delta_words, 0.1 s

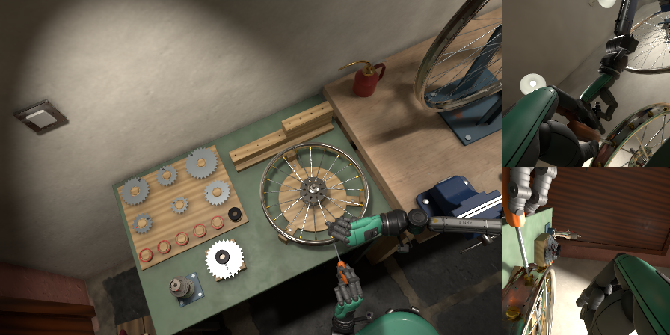R 102 1034 265, -76 42 50, -64 -31 -71, 0, tips 21 44 80, 18 46 124, 6 44 75, -10 40 66, -23 39 60. L 138 1127 152, -26 -22 94, -39 91 10, 11, tips 15 -32 124, 24 -58 125, 6 -58 125, -10 -43 56, -22 -41 51. Base. Camera 1181, -10 91 39, 99 11 0

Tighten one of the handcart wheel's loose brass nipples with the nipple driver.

R right 0t500500500i500501500m500500500r500500501l500500500 L up 1 away 2 tipaway 0 close 11t502479493i498511496m500508496r500500500l500500500 B500500500
